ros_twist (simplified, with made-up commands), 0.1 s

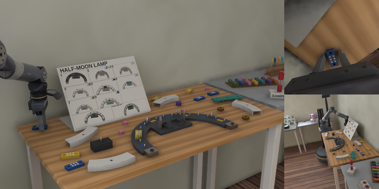R 475 397 15, 1 0 -100, -50 -87 -1, 44. Base. Camera 15 -953 612, 56 76 -32, 80 -59 -1

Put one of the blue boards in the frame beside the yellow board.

twist: {linear: {x: 0.000, y: 0.000, z: 0.000}, angular: {x: 0.00, y: 0.00, z: 0.00}}
gripper: {position: 0.024}
cmd_vel: {linear: {x: 0.000, y: 0.000}, angular: {z: 0.00}}
